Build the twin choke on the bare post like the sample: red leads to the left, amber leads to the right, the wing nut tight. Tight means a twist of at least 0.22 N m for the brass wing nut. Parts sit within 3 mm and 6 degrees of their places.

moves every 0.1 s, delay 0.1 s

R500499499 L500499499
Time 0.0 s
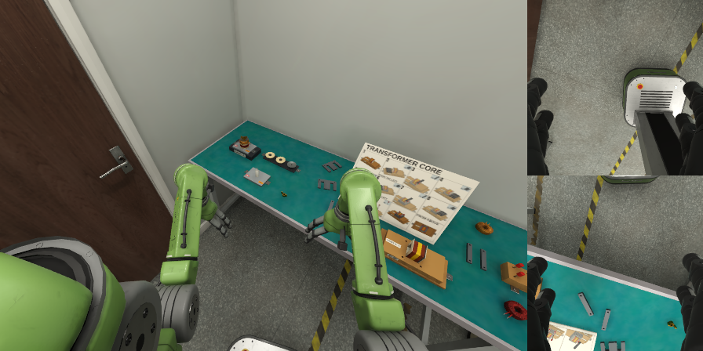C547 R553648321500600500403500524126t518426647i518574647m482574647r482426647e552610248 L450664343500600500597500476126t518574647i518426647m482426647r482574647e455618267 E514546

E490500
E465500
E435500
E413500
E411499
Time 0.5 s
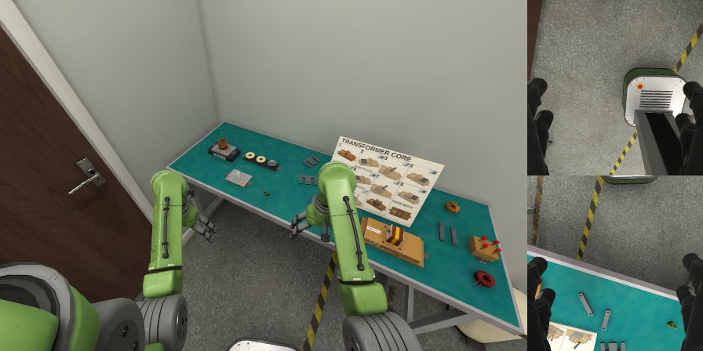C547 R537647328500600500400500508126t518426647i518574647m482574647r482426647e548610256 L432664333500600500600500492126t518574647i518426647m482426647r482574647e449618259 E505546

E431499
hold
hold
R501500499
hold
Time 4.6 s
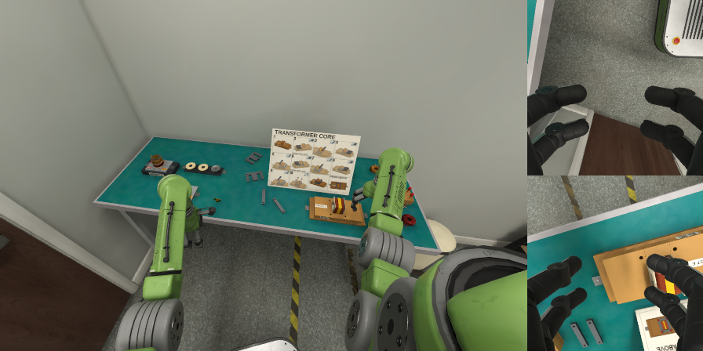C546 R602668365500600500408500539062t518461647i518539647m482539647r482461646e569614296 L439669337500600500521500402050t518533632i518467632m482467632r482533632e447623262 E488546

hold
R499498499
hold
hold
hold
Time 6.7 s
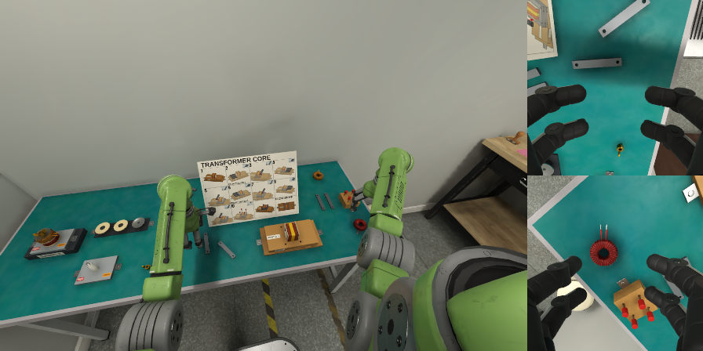C547 R602668365500600500408500539062t518461647i518539647m482539647r482461646e569614294 L439669336500600500521500402050t518533632i518467632m482467632r482533632e446623260 E488546

B506498494
hold
L498499497
hold
hold
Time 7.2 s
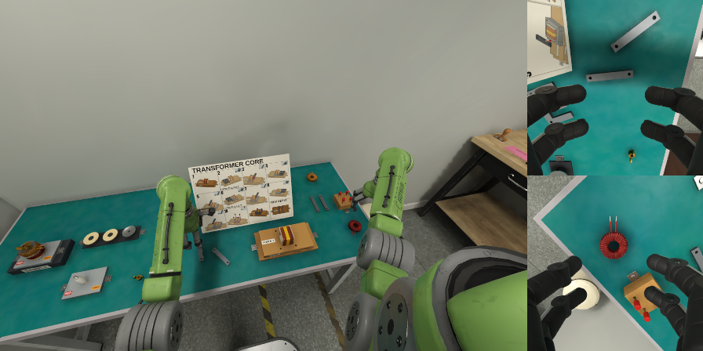C546 R602668365500600501408500539062t518461647i518539647m482539647r482461646e569614295 L439668336500600500521500402050t518533632i518467632m482467632r482533632e446623261 E488546

hold
hold
hold
hold
hold
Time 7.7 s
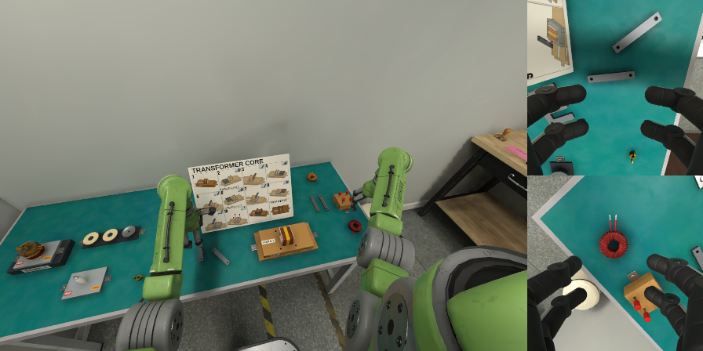C546 R602668365500600500408500539062t518461647i518539647m482539647r482461646e569614295 L439669336500600500521500402050t518533632i518467632m482467632r482533632e446623261 E488546

R499509498
R500522498
R500532498
R500535497
R500532496
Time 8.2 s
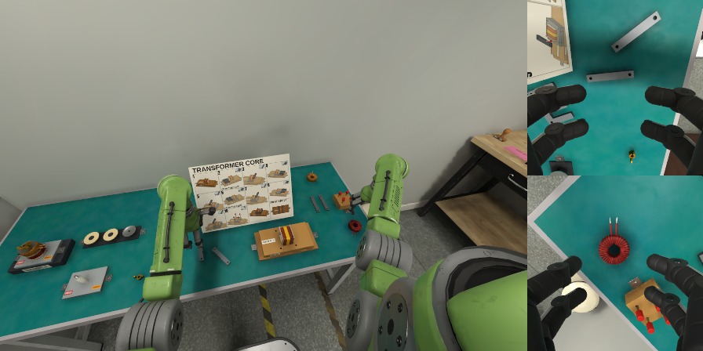C546 R602676365500600500408500539062t518461647i518539647m482539647r482461646e569617296 L439669337500600500521500402050t518533632i518467632m482467632r482533632e447623262 E488546

R499523497
R499511498
hold
hold
R499499499
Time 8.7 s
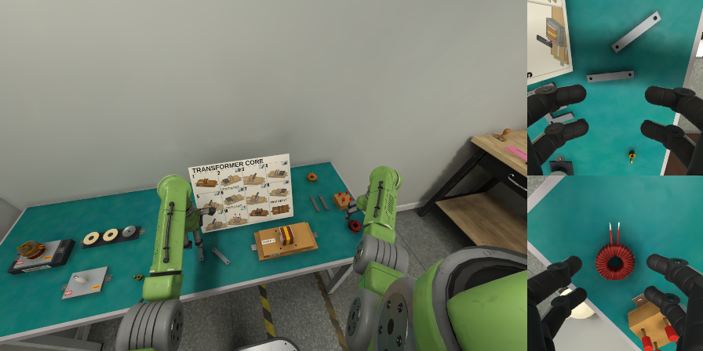C546 R602687365500600500408500539062t518461647i518539647m482539647r482461646e569621295 L439669337500600500521500402050t518533632i518467632m482467632r482533632e447623262 E488546

hold
R500505500t500501500i500499500m500499500r500501500
R501514502t500508499i500488498m500488498r500512499
R500521502t500502500i500498500m500498500r500502500
R499526501t500507499i500491499m500491499r500509499
R499523500t500499501i500503501m500503501r500497501
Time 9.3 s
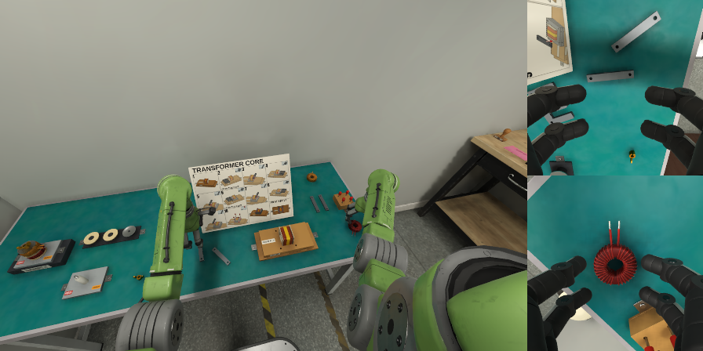C546 R603693366500600500408500539051t518465646i518532646m482532646r482467646e569622296 L439669337500600500521500402050t518533632i518467632m482467632r482533632e447623262 E488546

R500515499t500499500
R499507498
Ri500502500m500502500r500498500
hold
hold
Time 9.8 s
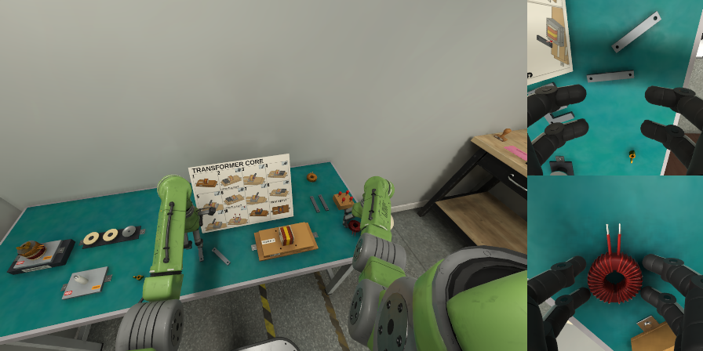C546 R603701366500600500408500539054t518465646i518535647m482535647r482465647e570623297 L439669337500600500521500402050t518533632i518467632m482467632r482533632e446623261 E488546

R500498499500501500500
hold
hold
R499500499t500505500i500495500m500495500r500505500 L512502501
L525505503
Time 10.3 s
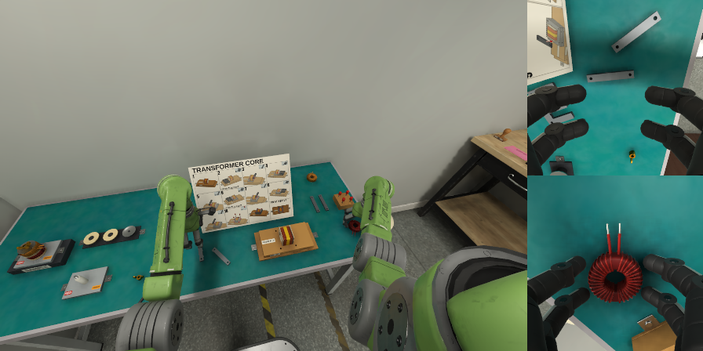C546 R603701366500600500408500540055t518465646i518535647m482535647r482464647e570623297 L439669337500600500521500402050t518533632i518467632m482467632r482533632e447623261 E488546

Rt500505500i500495500m500495500r500505500 L529506503
Rt500505500i500495500m500495500r500506500 L525504503500500500500
Rt500505500i500495500m500495500 L515502502
Rt500503499i500494498m500493498r500506498
Rt500507498i500487497m500487497r500512497
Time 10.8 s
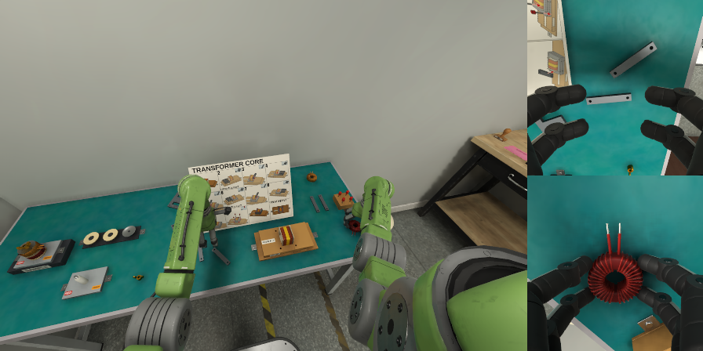C546 R603701366500600500408500540042t518471647i518530647m482530647r482471647e570623297 L452671339499600500521500402050t518533632i518467632m482467632r482533632e450623263 E488546

R499497499t500511497i500482495m500483495r500517495
R499485499i500484495
R499470499i500485496
R497456498500501500500
R492449495500503500500
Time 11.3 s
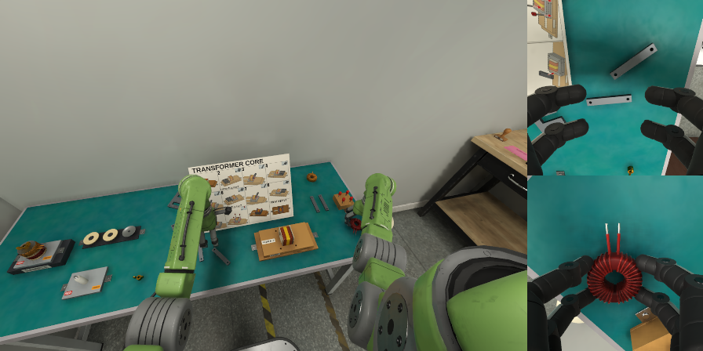C546 R602695366500600500408500540039t519472646i518527646m482527646r482472646e569622296 L452671339499600500521500402050t518533632i518467632m482467632r482533632e450623263 E488546

R483449492500506500500m500486496
R473456488500509500500
R462469485499514500500
R454481482499517501500
R451491480499519501500
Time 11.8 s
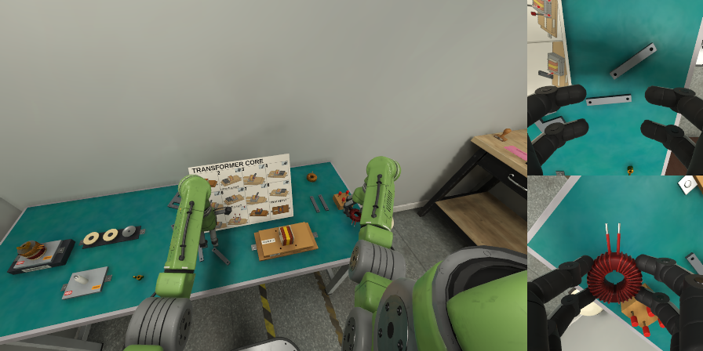C546 R591672361501600501415500553039t519472646i518527646m482527646r482472646e562618289 L452671339499600500521500402050t518533632i518467632m482467632r482533632e450623263 E488546

R449497479499519501500e478504476
R449499479499519501500
R449499480500520501500
R449500479500520501500
R448500479499519501500
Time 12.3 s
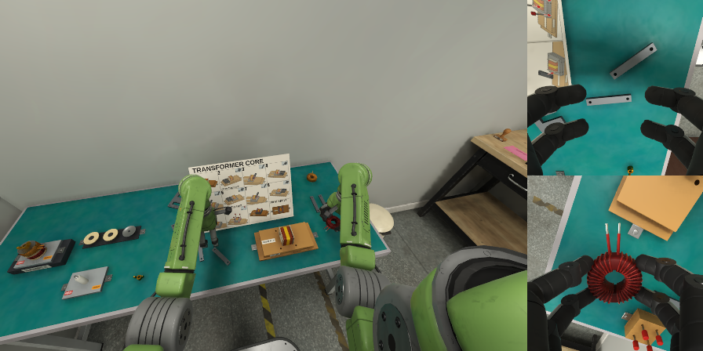C546 R565670351501600501439499579039t519472646i518527646m482527646r482472646e551619275 L452671339499600500521500402050t518533632i518467632m482467632r482533632e451623263 E488546

R448499479499519501500
R450499480499519501500e490502483 Le500499501
R456500482500517501500e493504487
R464500485500514501500e495502490
R479499491499508501500e497500496
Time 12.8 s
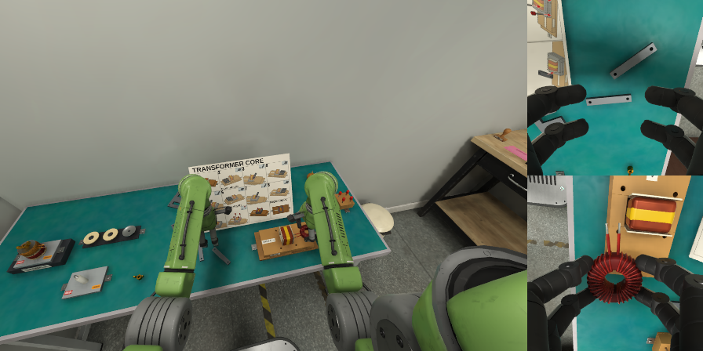C546 R539670341501600501469499595039t519472646i518527646m482527646r482472646e545618264 L452671339500600500521500402050t518533632i518467632m482467632r482533632e451622263 E488546

R493500496499503501500e499501500
R499500498
hold
hold
hold
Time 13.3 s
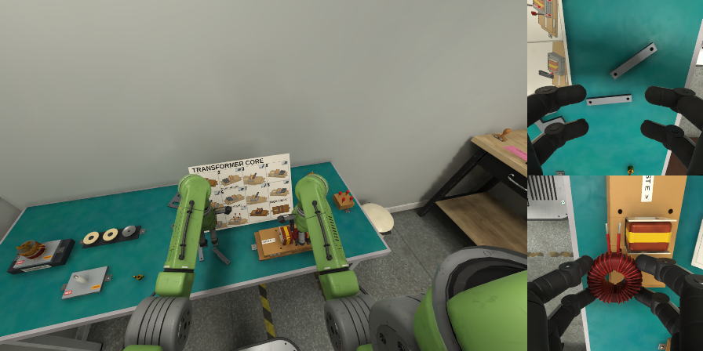C546 R534670339500600500477500597039t519472646i518527646m482527646r482472646e545619263 L452671339500600500521500402050t518533632i518467632m482467632r482533632e451622263 E488546

L500499498
L500499497
R501499498
hold
R500499499
hold
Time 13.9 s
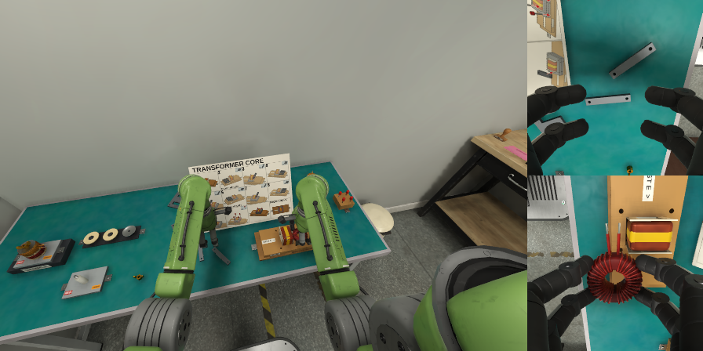C546 R534670338500600500477500597039t519472646i518527646m482527646r482472646e545619263 L452671339500600500521500402050t518533632i518467632m482467632r482533632e451623263 E488546

B500502500
B502506500
B503513500
L497500499 B505521500
R496498499 B506528500
B508534500
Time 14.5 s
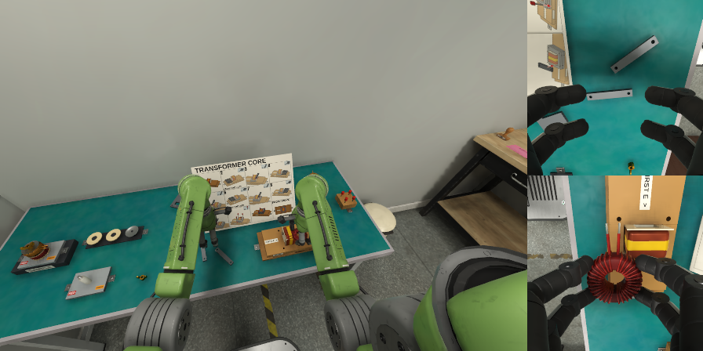C546 R533670338499600500477500597039t519472646i518527646m482527646r482472646e543619263 L451671339499600500521500402050t518533632i518467632m482467632r482533632e448623263 E488546

B509540500
B511546500
L500499499 B512551500
B513555500
B513558500
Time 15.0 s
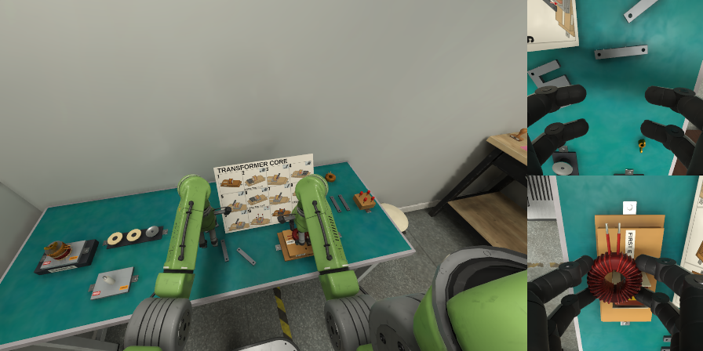C546 R533670339499600500477500597039t519472646i518527646m482527646r482472646e544619263 L451671339499600500521500402050t518533632i518467632m482467632r482533632e450623263 E488546

B514562499
B515564499
B515566500
B515567500
B515567500
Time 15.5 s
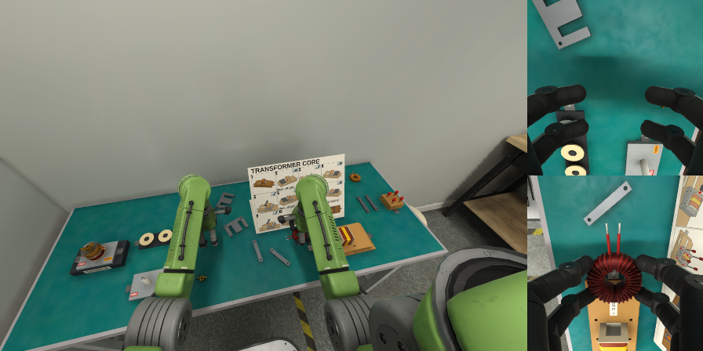C546 R534670339500600500477500597039t519472646i518527646m482527646r482472646e545619263 L452671339499600500521500402050t518533632i518467632m482467632r482533632e451622263 E488546

B515565500
B515564500
B515562500
B514560500
B512556500
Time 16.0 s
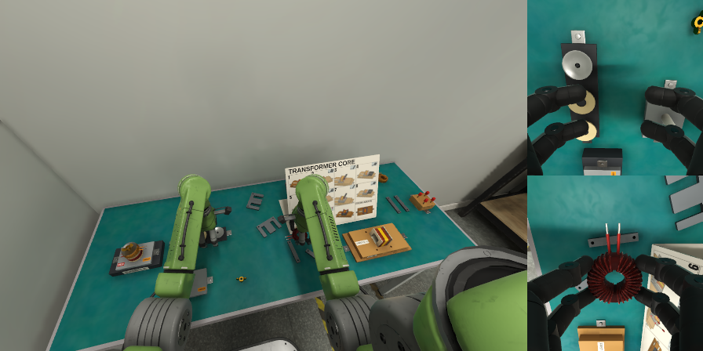C546 R534670339500600500477500597039t519472646i518527646m482527646r482472646e545619263 L452671339500600500521500402050t518533632i518467632m482467632r482533632e451622263 E488546

B511551500
B511546500
B510541500
B508535500
B506529500
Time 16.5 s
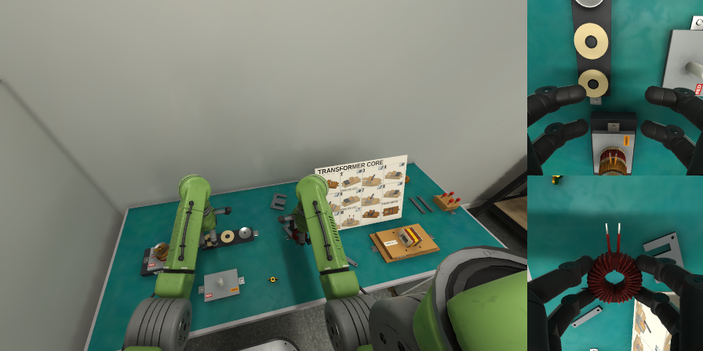C546 R534670339500600500477500597039t519472646i518527646m482527646r482472646e546619263 L452671339500600500521500402050t518533632i518467632m482467632r482533632e452622263 E488546

B505522500
B504515500
B502508500
Ri501486496m501486496r501516495
Ri501486496m501486496r501516495
